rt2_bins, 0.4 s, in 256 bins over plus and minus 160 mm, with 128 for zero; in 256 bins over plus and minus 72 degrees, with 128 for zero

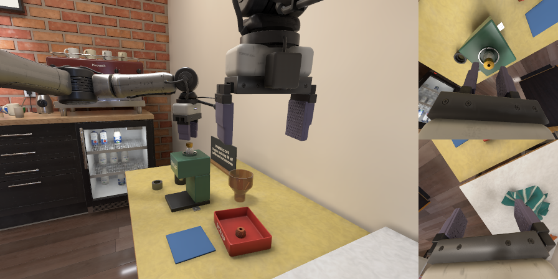R 500 64 324, 2 3 -100, 98 -19 1, 94. L 518 472 237, 1 0 -100, -73 -68 0, 37. Camera 330 -160 375, 37 90 -23, 92 -38 1

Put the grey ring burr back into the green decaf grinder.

0 128 128 128 128 128 128 0 110 156 136 122 122 154 102
